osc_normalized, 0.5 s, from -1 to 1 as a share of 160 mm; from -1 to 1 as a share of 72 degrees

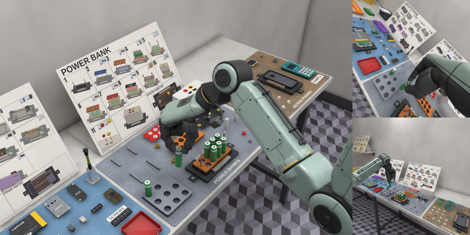R 517 69 978, 0 1 -100, 83 56 1, 4, tips 19 39 149, 22 70 150, 8 53 77, -13 50 68. Base. Camera -53 497 1665, 62 -46 -64, -62 -79 -3

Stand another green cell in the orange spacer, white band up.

[0.073, -0.487, 0.068, 0.000, 0.003, -0.263, 1.00, 0.006, -0.001, 0.000, 0.000, 0.000, 0.000, 0.000, 0.000, 0.000, 0.000, 0.006, -0.002, 0.000, 0.000, 0.000]
